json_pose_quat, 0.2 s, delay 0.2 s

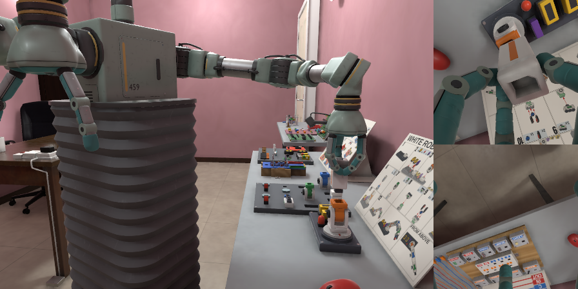R 329 -382 349, 0 0 -100, 49 87 0, 142, tips 0 -82 147, 71 41 147, -71 41 147. L 614 168 209, 0 0 -100, -43 90 0, 22, tips 0 42 146, 7 -4 145, -4 -5 146. Base. Camera 763 -602 413, -56 81 -18, 82 57 -2
{"right": {"position": [0.329, -0.382, 0.349], "rotation": [0.002, -0.254, -0.967, -0.001], "gripper": 0.142, "thumb": [0.000, -0.082, 0.147], "index": [0.071, 0.041, 0.147], "middle": [-0.071, 0.041, 0.147]}, "left": {"position": [0.614, 0.168, 0.209], "rotation": [0.001, 0.219, -0.976, -0.002], "gripper": 0.022, "thumb": [0.000, 0.042, 0.146], "index": [0.007, -0.004, 0.145], "middle": [-0.004, -0.005, 0.146]}, "base": [0.000, 0.000, 0.000]}

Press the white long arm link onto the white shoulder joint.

{"right": {"position": [0.329, -0.381, 0.349]}, "left": {"position": [0.618, 0.155, 0.202], "rotation": [0.000, 0.220, -0.976, -0.001], "gripper": 0.007, "thumb": [0.000, 0.024, 0.142], "index": [-0.010, 0.005, 0.133], "middle": [0.012, 0.008, 0.134]}}
